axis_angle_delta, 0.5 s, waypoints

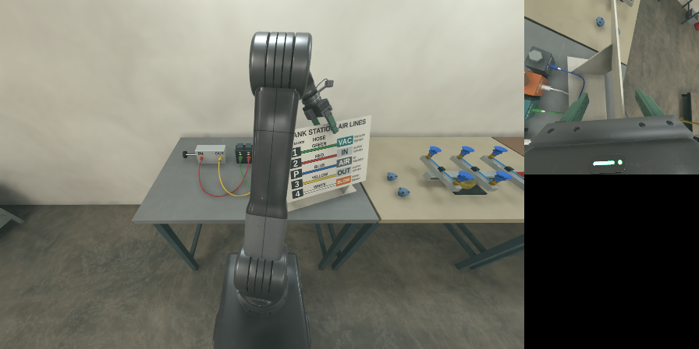R 546 -263 336, -24 -57 -79, -84 -29 46, 86. Base. Head 0 45. Camera -86 0 708, 71 0 -71, 0 -100 0

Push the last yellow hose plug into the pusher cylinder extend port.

position: -1.4 -0.6 0.4; rotation: 0.34 -0.93 -0.15 3.2; gripper: 4.0
